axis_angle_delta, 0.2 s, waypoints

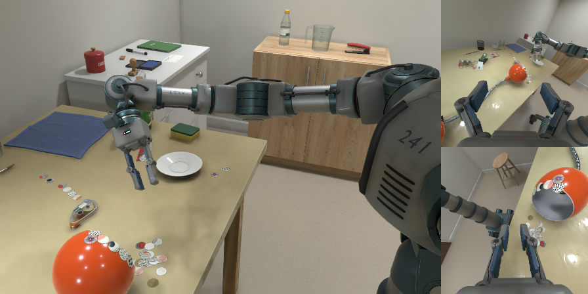R 555 -111 206, -47 60 -65, 88 26 -40, 22. L 461 415 359, 53 -82 -22, -80 -57 19, 96. Base. Camera 273 540 685, 16 -86 -49, -98 -19 2

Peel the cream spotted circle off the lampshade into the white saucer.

right position: 0.0 2.2 -2.5; rotation: -0.75 0.22 0.62 1.0
left position: 0.0 0.0 0.0; rotation: 0.83 -0.43 -0.34 0.1
base: 0.0 0.0 0.0
